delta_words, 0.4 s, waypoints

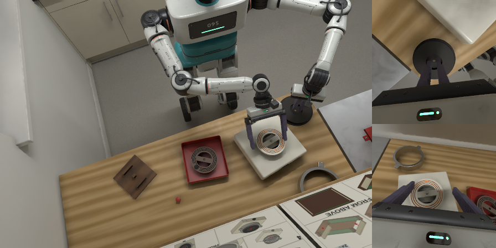R 237 1054 320, 17 71 -68, -97 0 -24, 128. L 410 1140 510, 0 100 0, -97 0 23, 18. Base. Camera 1181, -10 93 36, 99 10 0

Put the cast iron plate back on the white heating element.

R left 86 up 12 near 46 tipnear 2 ccw 2 tipright 1 close 40 L left 1 down 23 tipaway 0 open 27 B500500500
